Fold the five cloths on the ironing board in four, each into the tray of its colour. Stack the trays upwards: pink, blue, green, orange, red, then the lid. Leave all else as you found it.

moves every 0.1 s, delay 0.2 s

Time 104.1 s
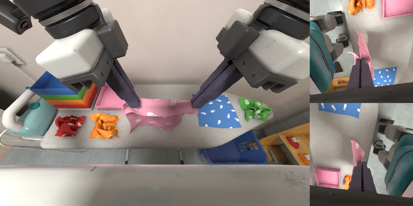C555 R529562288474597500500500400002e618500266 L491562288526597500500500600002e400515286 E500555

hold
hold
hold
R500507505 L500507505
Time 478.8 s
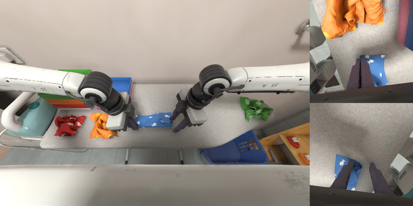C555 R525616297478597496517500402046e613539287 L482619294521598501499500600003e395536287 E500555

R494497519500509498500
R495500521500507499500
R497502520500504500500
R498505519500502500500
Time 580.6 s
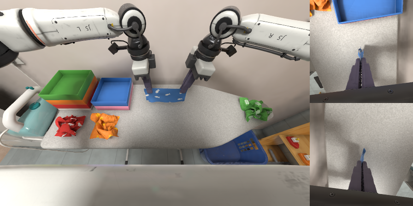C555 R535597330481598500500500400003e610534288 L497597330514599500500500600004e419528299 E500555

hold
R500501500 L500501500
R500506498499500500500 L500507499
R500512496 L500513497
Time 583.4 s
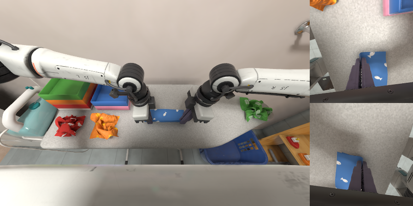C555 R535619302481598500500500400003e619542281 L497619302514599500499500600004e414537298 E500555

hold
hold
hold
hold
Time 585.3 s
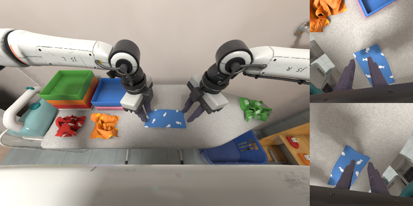C555 R538606303487599495541500409036e618536282 L494606303511599496540499592036e412531297 E500555

R503499504501481498503 L495500503501518501503
R501500503502481498500e495496504 L496500503501519501500e500497500
R501500503502481499507 L497500504502519500507
R501500503502482500500 L498500503503518499500
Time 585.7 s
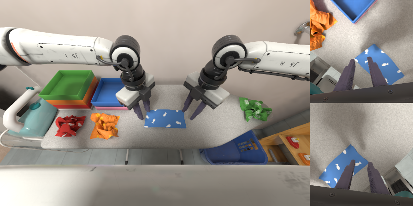C555 R540606305493599493568500426036e615535284 L491606305507600495567499574039e412530297 E500555

R500500503503482500511 L498500503503518499504
R500501503503482499500 L498500503502518499500
R500502503502482499503 L498500503502518499503
R500502503502483500500 L498501503503517499500
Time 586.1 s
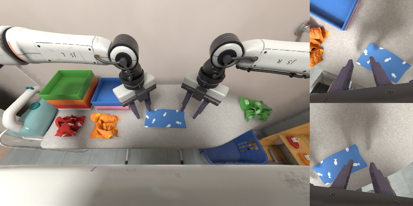C555 R540606306495600495586502448047e614535285 L490606306507600497585496552047e411531297 E500555

R500502503502483500503 L498501502503517500504
R499502502502484500500 L498501502502516500500
R499502502502484500503 L499501502502516499500
R499502502502485500500 L499501502502515499500
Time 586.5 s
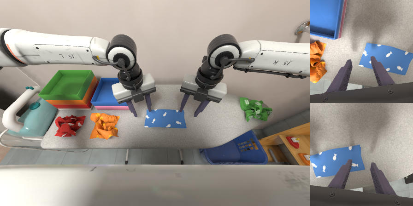C555 R540606307496600496595503469053e614536286 L489606307507600499595494531054e410532296 E500555

R499503502502486500503e498496501 L500501502502514499505
R498503502502487500500 L500501502502513500500
R498502502502488500500 L500501501502512500500e500498500
R499501501501493500500 L500501501501507500500
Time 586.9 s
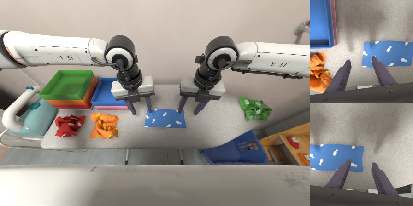C555 R539607308497600499600503491059e613535286 L489606308508600500599492509059e409532296 E500555

hold
hold
hold
R495507497500500499497
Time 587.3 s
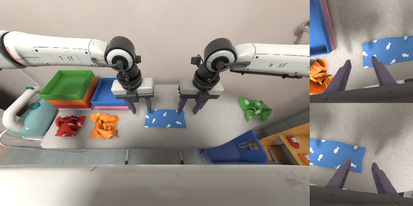C555 R539608309497600499600503500059e613535287 L489607308508600500600492500059e409532296 E500555

R490515494500501499496
R490519494
R493519497501501499500
R497520499
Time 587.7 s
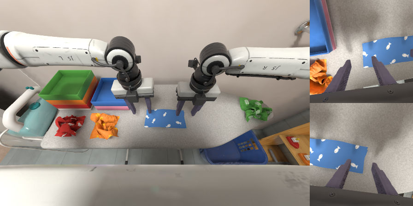C555 R536612307498600499600502499059e610538289 L489607308508600500600492500059e409532296 E500555

R499519499
R500512500
hold
R500500500
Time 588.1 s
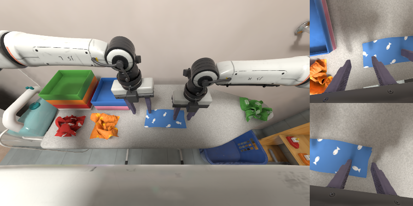C555 R535621306499600500600501499055e608541290 L489607308508600500600492501059e409532296 E500555

hold
hold
R500501500
R500502500
R500502500
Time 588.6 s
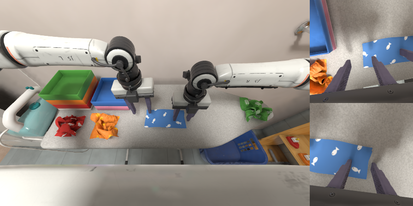C555 R535621306499600500600501499055e608541290 L489607308508600500600492501059e409532296 E500555

R500502500
R500502500
hold
R500501500
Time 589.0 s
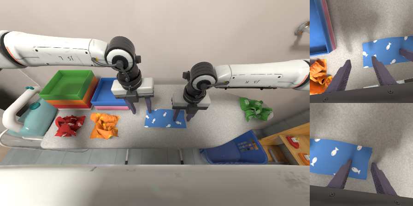C555 R535622306498600500600502499055e608542290 L489607308508600500600492501059e409532296 E500555

hold
hold
R500502500
hold
R500503500
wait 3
R500503500500500500493
R499503500
R497502500499500500486
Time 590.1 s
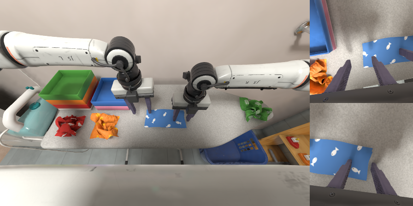C555 R535622307498600501600502499054e609542290 L489607308508600500600492501059e409532296 E500555

R496502500
R495502500500500500479
R497502500
R497503500500500500497
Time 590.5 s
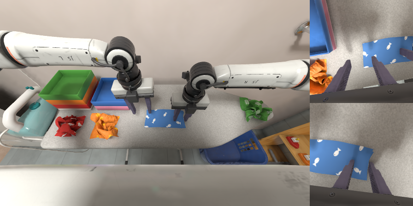C555 R534622306497600500600503499034e608542291 L489607308508600500600492501059e410532296 E500555

R497503500500500500490
R498503500
R499503500500500500509
hold
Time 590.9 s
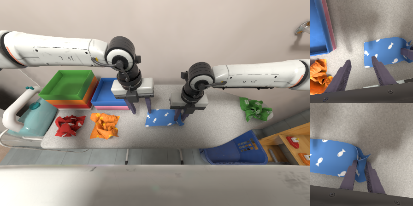C555 R533622307497600501600503499024e607542291 L489607308508600500600492501059e409532296 E500555

hold
hold
hold
R500503499499500500493
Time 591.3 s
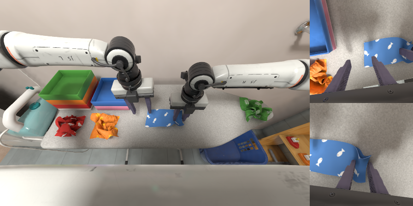C555 R532622307497600501600503499033e607542291 L489607308508600500600492501059e409532296 E500555

R499503499
R497502500500500500490
R495502500500500500490
R496503500500500500490
R496503500500500501490
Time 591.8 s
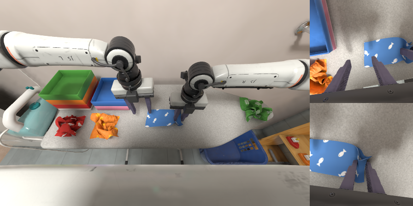C555 R532622307497600500600503499022e606542292 L489607308508600500600492501059e409532296 E500555

R496502499500500501493
R496502499500500501494
R497503499
hold
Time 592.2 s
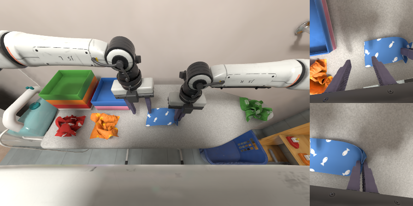C555 R530622307495600501600505498005e606543292 L489607308508600500600492501059e409532296 E500555

hold
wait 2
R499500499500500505500 L502502501500501500500
R499498499499500511500 L505505502500503501497
R500498500499500514500 L507507502500503501500
